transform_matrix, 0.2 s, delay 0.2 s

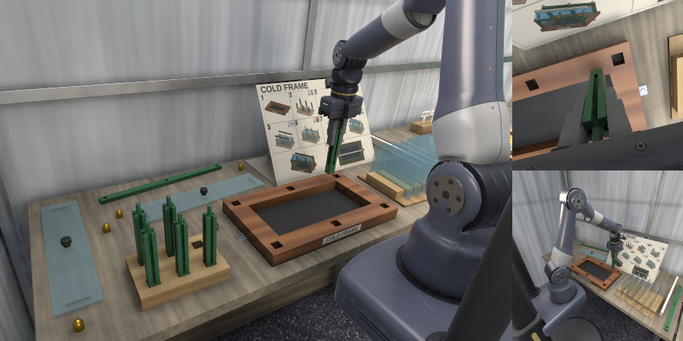R 469 -97 157, 0 0 -100, -1 -100 0, 19. Base. Camera -154 569 504, 74 -49 -46, -53 -85 6
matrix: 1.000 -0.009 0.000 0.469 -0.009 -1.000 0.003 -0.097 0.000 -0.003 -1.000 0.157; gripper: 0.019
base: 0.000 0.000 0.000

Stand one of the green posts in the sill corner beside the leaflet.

matrix: 1.000 -0.009 0.002 0.478 -0.009 -1.000 -0.004 -0.137 0.002 0.004 -1.000 0.145; gripper: 0.000
